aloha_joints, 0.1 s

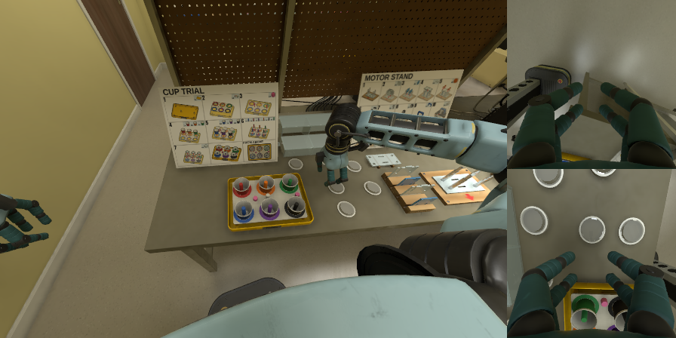R joints 104 82 -116 123 -101 88 51, 373 -372 93, -4 -19 -98, -98 17 1, 44, tips 19 -30 131, 19 30 131, -19 30 131, -19 -30 131. L joints 82 86 -79 109 -89 93 32, 409 420 161, 0 0 -100, 98 17 0, 24, tips 19 20 131, 19 -20 131, -19 -20 131, -19 20 131. Torso joints 676. Base. Head -18 52. Camera 124 -23 569, 58 -19 -79, -31 -95 0
[1.434, 1.510, -1.372, 1.897, -1.560, 1.629, 0.561, 0.21, 0.019, 0.020, 0.131, 0.019, -0.020, 0.131, -0.019, -0.020, 0.131, -0.019, 0.020, 0.131, 1.823, 1.430, -2.016, 2.139, -1.765, 1.538, 0.895, 0.39, 0.019, -0.030, 0.131, 0.019, 0.030, 0.131, -0.019, 0.030, 0.131, -0.019, -0.030, 0.131, 0.676, 0.000, 0.000, 0.000, -0.316, 0.909]

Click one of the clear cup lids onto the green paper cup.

[1.434, 1.508, -1.372, 1.896, -1.561, 1.630, 0.562, 0.21, 0.019, 0.020, 0.131, 0.019, -0.020, 0.131, -0.019, -0.020, 0.131, -0.019, 0.020, 0.131, 1.802, 1.521, -1.995, 1.946, -1.733, 1.451, 0.618, 0.39, 0.019, -0.030, 0.131, 0.019, 0.030, 0.131, -0.019, 0.030, 0.131, -0.019, -0.030, 0.131, 0.676, 0.000, 0.000, 0.000, -0.315, 0.909]
